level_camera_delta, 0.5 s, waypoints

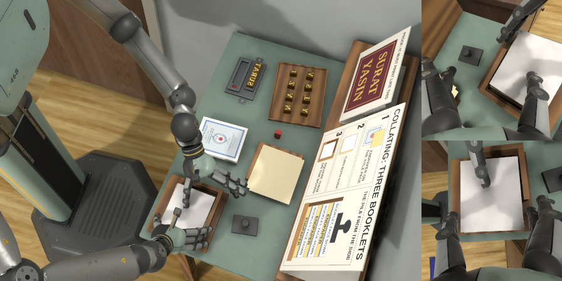R -136 1367 406, 22 80 56, 93 1 -37, 126, tips 0 -74 146, 23 83 142, 0 72 148, -23 84 142. L -48 1336 477, 27 74 -61, -96 28 -9, 126, tips 0 76 145, 23 -101 131, 0 -74 147, -23 -101 131. Base. Camera 1413, -3 90 44, 100 4 0

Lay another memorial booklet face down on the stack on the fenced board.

R501445500500500500500t500499500i500519488m500501500r500518487 L501501499500500499500t500499500i500498498m500501501r500498498
